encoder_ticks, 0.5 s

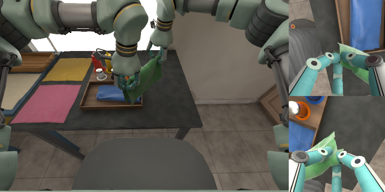R joints 111 15 -106 72 -101 95 -58, 609 -65 186, 15 5 -99, -12 -99 -7, 8, tips 0 -17 145, -3 -1 143, -15 8 145. L joints 109 20 -92 109 -114 120 69, 421 74 185, 2 15 -99, 93 37 7, 4, tips 0 16 145, 3 2 145, -11 -4 146. Torso joints 281. Base. Head 0 50. Camera 104 0 512, 64 0 -77, 0 -100 0
3310,2219,840,2864,895,3126,1393,8,0,-17,145,-3,-1,143,-15,8,145,3284,2278,1001,3290,746,3415,2837,4,0,16,145,3,2,145,-11,-4,146,281,0,0,2048,2047,2617

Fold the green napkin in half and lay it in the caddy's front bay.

3311,2204,857,2915,859,3109,1633,0,0,-10,142,-8,-5,140,-7,4,141,3329,2377,931,3323,719,3377,2618,0,0,13,143,-8,4,139,0,0,140,281,0,0,2048,2047,2617
